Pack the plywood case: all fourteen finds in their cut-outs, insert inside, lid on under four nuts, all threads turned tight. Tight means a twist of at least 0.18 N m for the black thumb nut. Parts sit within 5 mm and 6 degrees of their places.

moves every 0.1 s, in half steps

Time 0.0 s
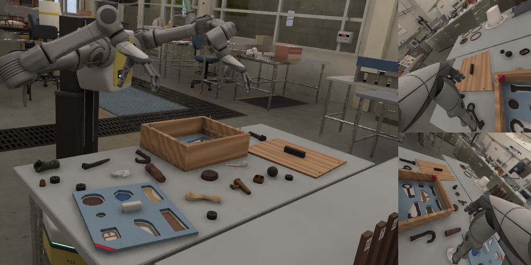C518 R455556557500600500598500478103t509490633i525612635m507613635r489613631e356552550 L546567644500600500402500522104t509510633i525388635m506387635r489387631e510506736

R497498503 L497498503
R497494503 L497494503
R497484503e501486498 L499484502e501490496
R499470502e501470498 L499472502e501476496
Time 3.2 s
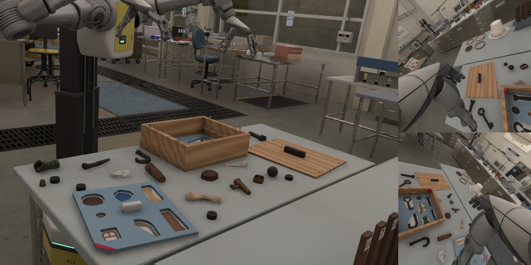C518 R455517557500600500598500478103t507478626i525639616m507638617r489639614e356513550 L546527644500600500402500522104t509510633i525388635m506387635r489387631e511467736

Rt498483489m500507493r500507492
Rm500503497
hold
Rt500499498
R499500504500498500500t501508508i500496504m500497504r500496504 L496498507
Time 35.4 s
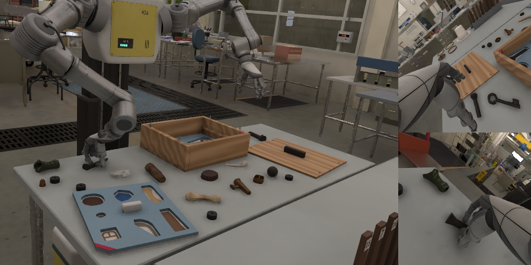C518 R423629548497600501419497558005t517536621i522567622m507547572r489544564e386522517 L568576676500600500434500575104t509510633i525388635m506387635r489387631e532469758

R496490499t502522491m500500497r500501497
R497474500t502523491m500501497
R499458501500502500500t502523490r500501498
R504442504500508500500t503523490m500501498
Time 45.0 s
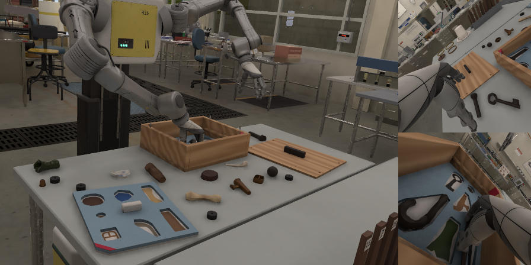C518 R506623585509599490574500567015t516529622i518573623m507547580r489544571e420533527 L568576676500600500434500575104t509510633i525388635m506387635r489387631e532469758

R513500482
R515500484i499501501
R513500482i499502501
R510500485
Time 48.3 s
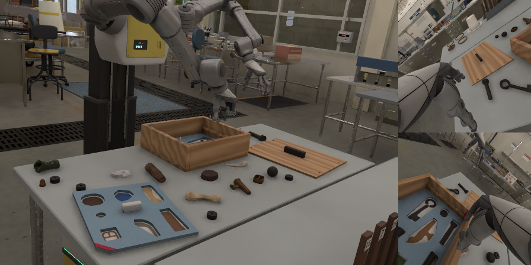C518 R537590598500600500563500578016t516529622i517574623m507547580r489544571e461488531 L578576702500600500423500563104t509510633i525388635m506387635r489387631e530469774

B523536570
R492496503500500500500 B522534567
B519530559
B515524548
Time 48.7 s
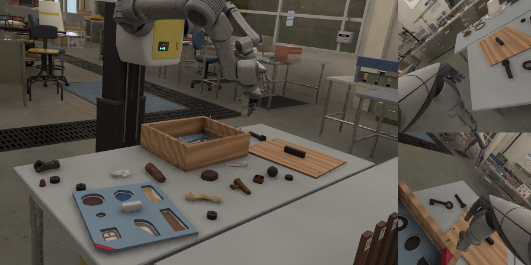C518 R561590623499600500549500587016t516529622i517574623m507547580r489544571e502488546 L584576732500600500413500549104t509510633i525388635m506387635r489387631e523469798

B511516532
B505507515
hold
hold
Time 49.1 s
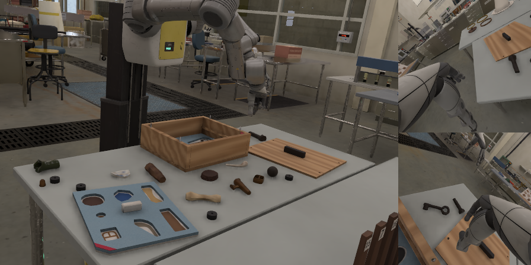C518 R568590631500600500543500590016t516529622i517574623m507547580r489544571e514488552 L584575742500600500410500544104t509510633i525388635m506387635r489387631e520469805

hold
hold
hold
hold
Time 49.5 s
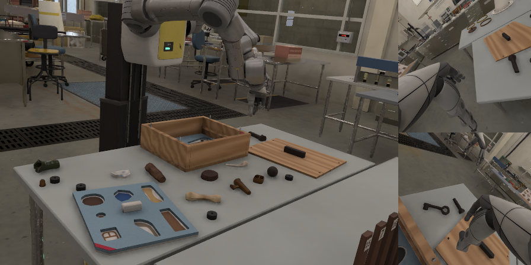C518 R568590632500600500544500590016t516529622i517574623m507547580r489544571e514488552 L584576742500600500410500544104t509510633i525388635m506387635r489387631e520469805

hold
hold
R494500492500502500500t499496500i499503500
R494504483500504500500t499492500i499506500
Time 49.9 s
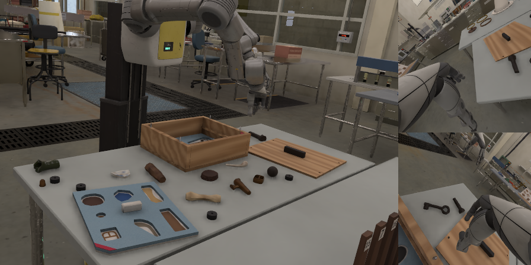C518 R568590631500600500544500590018t516527622i517576623m507547580r489544571e514488551 L584575742500600500410500544104t509510633i525388635m506387635r489387631e520469805

R490510467500508500500t498490501i499509501
R486514449502510499500t498489505i499510505
R483520428502514499500t498492506i499509507
R479524412499518498500t499494504
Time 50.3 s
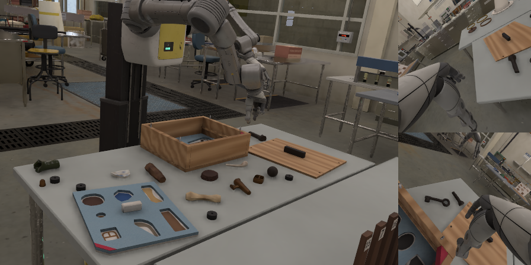C518 R565594619500600501552499585037t513514627i516588630m507547580r489544571e507493543 L584576742500600500410500544104t509510633i525388635m506387635r489387631e520469805

R476528402499520498500t499496502i500502502
R475528399502522499500t500499501
R476530396502522499500
R476530396500522500500
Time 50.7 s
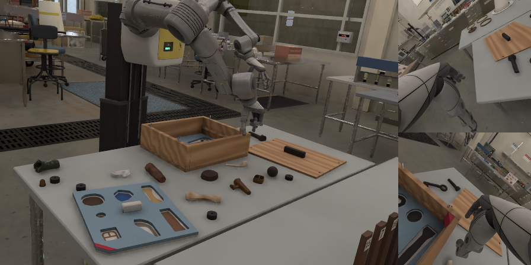C518 R561599600501600501563499577039t513513629i516589630m507547580r489544571e491500531 L584576742500600500410500544104t509510633i525388635m506387635r489387631e520469805

R475530394500524500500
R475530394499524498500
R476530396499522498500
R476530396500522500500 L497498499
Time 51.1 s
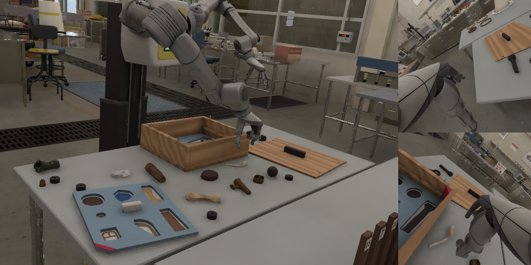C518 R557606578501600501575498566039t513513629i516589630m507547580r489544571e476504524 L584576742500600500410500544104t509510633i525388635m506387635r489387631e520469805

R476530393500522500500
R477530395499522498500
R476530396499522498500
R476530396499522498500
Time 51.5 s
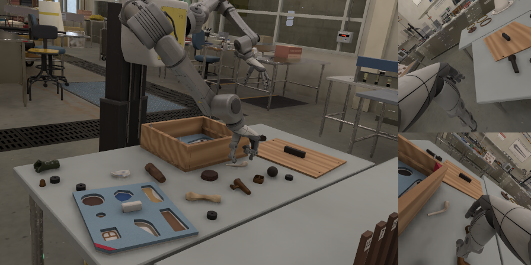C518 R552612555502600501585498553039t513513629i516589630m507547580r489544571e467506521 L584576742500600500410500544104t509510633i525388635m506387635r489387631e520469805

R476528401500522500500
R479526408500520500500
R483522424499518498500
R486516440499514498500
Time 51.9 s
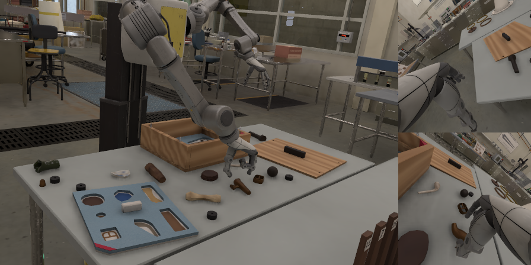C518 R548619535503600501592497538039t513513629i516589630m507547580r489544571e463506520 L584576742500600500410500544104t509510633i525388635m506387635r489387631e520469805

R489510459499510498500
R494504474
R496502487498502501500
hold
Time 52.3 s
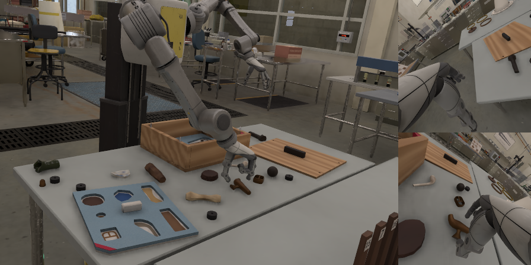C518 R547620529503600501593497535039t513513629i516589630m507547580r489544571e462507520 L584576742500600500410500544104t509510633i525388635m506387635r489387631e520469805

hold
hold
R500506504
R504514507
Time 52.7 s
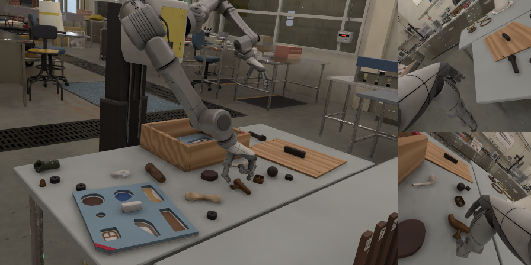C518 R547621530502600501593497535039t513513629i516589630m507547580r489544571e462507520 L584576742500600500410500544104t509510633i525388635m506387635r489387631e520469805

R503526505500498500500
R499534503
R498530501
R497520499t500502498i500499498
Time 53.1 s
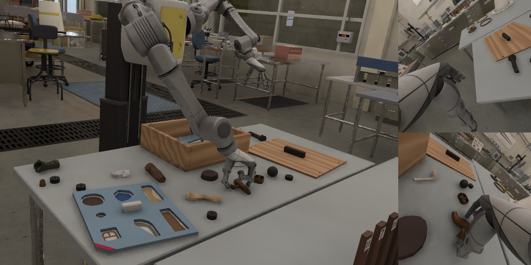C518 R548626530502600501593498536040t513512628i516589630m507547580r489544571e464512521 L584576742500600500410500544104t509510633i525388635m506387635r489387631e520469805

R497516499t501503498i501499500
R498518501t501510499i501492499m500500499r500500499
R498520501t502522496i503479496m500500497r500500497
R496522500t503533492i505468491m500500496
